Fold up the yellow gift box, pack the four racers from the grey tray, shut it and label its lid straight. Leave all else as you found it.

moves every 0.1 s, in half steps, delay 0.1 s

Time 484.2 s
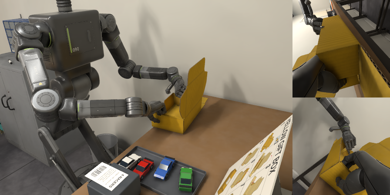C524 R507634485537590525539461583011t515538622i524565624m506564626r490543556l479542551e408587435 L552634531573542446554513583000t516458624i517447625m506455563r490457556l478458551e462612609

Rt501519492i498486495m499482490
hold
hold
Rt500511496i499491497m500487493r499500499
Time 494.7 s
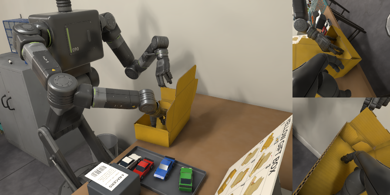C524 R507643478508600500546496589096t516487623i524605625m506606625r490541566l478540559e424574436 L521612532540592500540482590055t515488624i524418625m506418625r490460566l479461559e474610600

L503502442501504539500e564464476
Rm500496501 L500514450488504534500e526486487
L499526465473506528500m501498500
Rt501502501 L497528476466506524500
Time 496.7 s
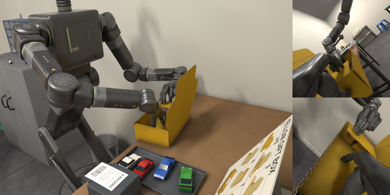C524 R507643478508600499546498589096t517488622i524605625m507608625r490541566l478540559e424574436 L517629515480577439544562565055t515487625i523415626m506418625r490460565l479461558e473612591

Rm499492502 Lt501493499i500502499m500504499r500500497l501500498
Rt502504501 Lr500500497l500500498
Rm499492502 Lt500495500r500500497l500499498
L500500496504500497500t500493499m500504499r500499498
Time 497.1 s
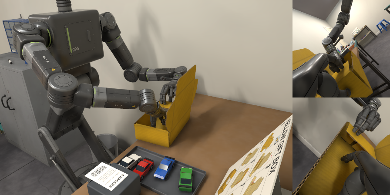C524 R507643478508600499546497589096t516487622i524605625m507608625r490541566l478540559e424574436 L517629515480577439544562565052t515486624i523417625m506419625r490460561l479461555e473612591

L499502493517498491500t501493500i500501501m500504500r500499500l500499500
Rm499492502 L499504490527496485500t501492500i500502501r500499501l500500501
Rm499491502 L497506489532494483500m500504500r500500502l500500502
L498508487533494482500t500493499i500502499e503498502
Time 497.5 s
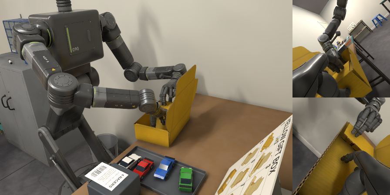C524 R507643478508600499546497589096t516487622i524605625m506607625r490541566l478540559e424574436 L517630515486584448546552572049t515484624i523419626m506421625r490459561l479460555e473611592

L498510487535494483500m500503500
L498512487535494483500i500501500
L498512487535494483500
L498510487529496484500
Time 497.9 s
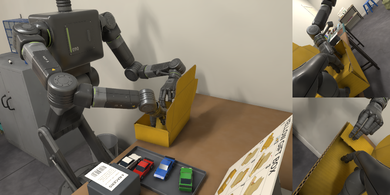C524 R507643478508600499546497589096t516487622i524605625m506607625r490541566l478540559e424574436 L517631514496593464548533581046t515482624i523420625m507423625r490459562l478460556e475611593

Rm500490502 L499508490519498490500
Rm500490501
hold
Rt502505501
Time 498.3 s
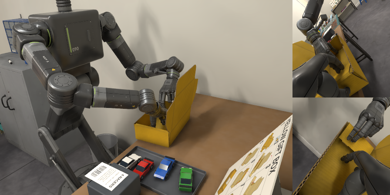C524 R507643478508600499546497589096t516487622i524605625m506607625r490541566l478540559e424574436 L517633513504597477548518586045t516482624i523420626m507423625r490459562l478460556e476610593

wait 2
L499504497504500497500t500494500
L499506497507500495500t500493500i500501500m500502500
Rm500495502 L499508497508498493500t500490499i500504499m500505499
Rm500497502 L500508496508498493500t500489498m500506499
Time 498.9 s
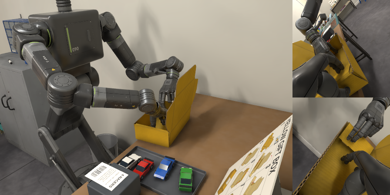C524 R507643478508600499546497589096t516488622i524605625m506602625r490541566l478540559e424574436 L517633514506598479548516586045t516482624i523420626m507423625r490459562l478460556e477610593

Rm500498502 L500506496508498493500t500488498i500505499m500506499r500500499l500500499
Rm499499502 L500506496508498493500t500487498m500506499
L499506497508498493500t500486498i500503500
Rm499500502 L501506498508498493500t501485497i500504500m499507499r500499499
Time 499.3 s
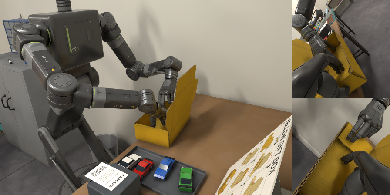C524 R507643478508600499546497589096t516488622i524605625m507602626r490541566l478540559e424574436 L518634514511598485548508587039t515479624i523425625m507426624r490459561l478460555e477610593

Rm499501501 L500506496t501484497i500505500m499507499l501500499
Rm499502501 Lt501483496i500505499m499508498
Lt501482496i500505499m500508498r499500499
Rm499503500 Lt501481495i500505499
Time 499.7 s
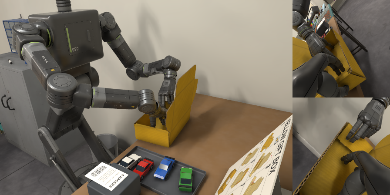C524 R507643478508600500546496589096t516488622i524605625m506603626r490541566l478540559e424574435 L518634514514598489547503588032t515476624i523429625m506430624r490459561l479460555e477609593

Rm499504500 Lt502480495r500500499l500499499
Rm499505500 Lt502479495r500499499
Rm499505500 L498504495t502478494i499503500m500505498
Rm499506500 L498504495501500498500t502478494m500506498r500499499l500500499
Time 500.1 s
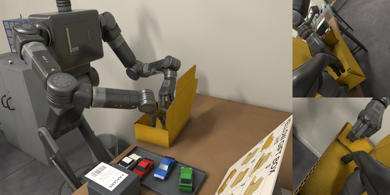C524 R507643477508600499546497589096t516489622i524605625m506603626r490541566l478540559e424574435 L518634515514598489547503588027t515475623i523432624m506433624r490458560l479459554e477609593

L499506497502500497500t502477493i499504499r500500499
Rm499507499 L499506497504500497500i500504499m500506498
Rm499508499 L499506497504500497500t502474491i500507498m499509497r500500499
L499504497504500497500t502475492i500508498m499510497
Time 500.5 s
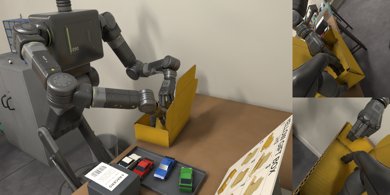C524 R507643477508600499546497589096t516489622i524605625m506605626r490541566l478540559e424574435 L519634516517598490547501588021t515471623i523433624m506435623r490458558l478459553e477609594

L499504497502500497500t502475491i499508498m499510497r500499499l500499499
L499504497502500497500t503475490i499507498m500509497
Rm500502500 L499504497t503474490i499507498m500510497r500499499
Rm500501500 L501504498492502502500t503473489i499508498m500511496
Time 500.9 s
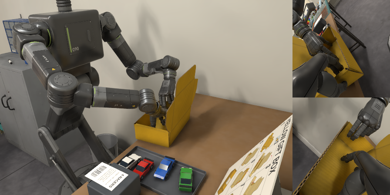C524 R507643477508600498546498589096t516489622i524605625m506610625r490541566l478540559e424573436 L519635516519598492546498589012t515466622i523438623m506439623r490457558l478458552e477609595

Rm500499501 L502502501483504509500t503473489i499509498r499500499l500500499
L503502504479506513500m499512495
Ri500502499m501498501 L503502502479506513500r500500499
Rm501497501 L502502501477506512500
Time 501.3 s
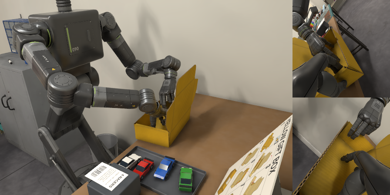C524 R507643477508600498546498589096t516488622i524605625m506610625r490541566l478540559e424573436 L519635517515598484548506587008t515463622i522440623m506440623r490457557l478458551e476609597

Rt501503501 L500498500477504512500t503476490i499508497m500512495
Rm501496501 L500498500477504512500
Ri500504498 L501498498480504512500i499509497m500513494
Rm501496501 L501498498486504508500t503478490
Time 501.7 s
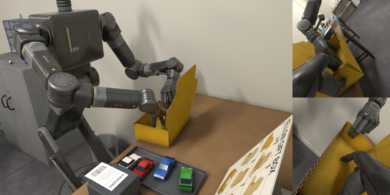C524 R507643478508600499546498589096t516488622i524604625m506609625r490541566l478540559e424574436 L520635518508595471550522584004t515460622i522441623m506441624r490457556l478458551e475610598

Ri500505498m501495501 L499498497494502503500i499510496m499514492
Ri500506498
Rm501494502
hold
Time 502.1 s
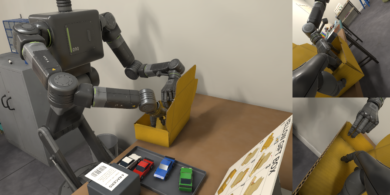C524 R507643478508600499546498589096t516487622i523605625m506609625r490541566l478540559e424574436 L520635518504594466550528582004t515459622i522441624m505441624r490457556l478458551e474610598

Ri500499500
Rt500504501i500497501m500493502
hold
Rm500492502 Lt502479491m500515492
hold
L498498495503500499500t502483493i499508497m500512494e498504492
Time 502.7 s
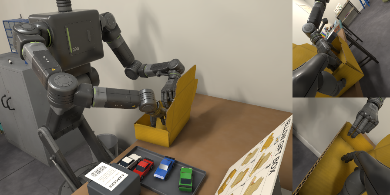C524 R507643478508600499546497589096t516487622i524606624m506608625r490541566l478540559e424574436 L520635518504594466550528582004t515459622i522441624m505441624r490457556l478458551e474610598

Rm501492501 L499504493516496495500t501487495i500506497m501510494
L502510492529494493500t501490497i500505498m501510495
Rm501491501 L502516492531494497500t500493498i500504499m500509496
L503522495523496504500t500494498i499503499m499508496
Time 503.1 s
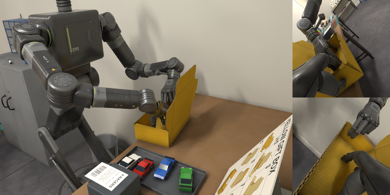C524 R507643478508600499546497589096t516487622i524606624m506607625r490541566l478540559e424574436 L520635518508597477549517586004t515460622i523440623m507441624r490457556l478458551e475610597

L505528498508500514500t500494498i500502499m499506497
Rm501492502 L504528500497502517500i500501500
Rt501504500 L504530500t503490497i500500501m500503500
Lt503490497
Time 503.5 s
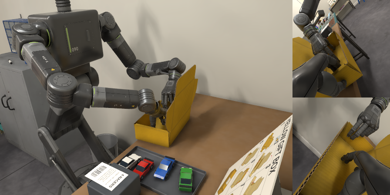C524 R507643478508600499546497589096t515488622i524606624m506605625r490541566l478540559e424574436 L520636518503598480549516586006t514463623i523441623m506442623r490456556l478458551e478609595

L504530497503498506500i500499500
Rm501495501 L502532497t502490497m500502499
Rm501496501
Rt502503501m501497501 L503532495t502490497
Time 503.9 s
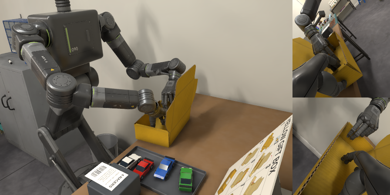C524 R507643478508600499546497589096t515488622i524606624m506603625r490541566l478540559e424574436 L520636517503598479549517586007t514463623i523440624m506443624r490456555l478458551e478609595

Rm501498501
Rm501499501
Rt503504501 L502530497
Rm501500501
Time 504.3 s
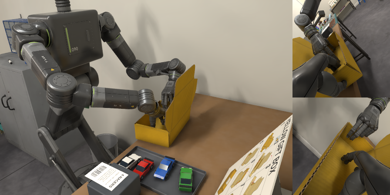C524 R507643478508600499546497589096t515488622i524606624m506603625r490541566l478540559e424574436 L520636517503598479549517586007t514464623i523440624m506443623r490456555l478458551e478609594

Rm501501501
Rm501501501
Rm501502501
hold
Rm500503501
hold
Rm500504500
hold
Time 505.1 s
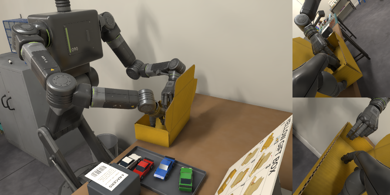C524 R507643477509600499546497589096t515489622i524606624m507604626r490541566l478540559e424574436 L520636517503598479549517586008t514464623i523440624m506443623r490456555l478458551e478609594

Rm500505500
hold
Rt503502500
Rm500506499
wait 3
